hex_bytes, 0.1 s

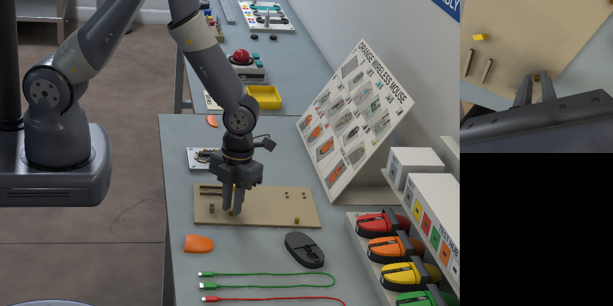R 73 868 1402, -1 100 -1, 79 0 -61, 17. Base. Camera 1697, 4 46 88, 100 -8 0

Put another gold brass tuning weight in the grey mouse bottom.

800800800800800800FBC800800800
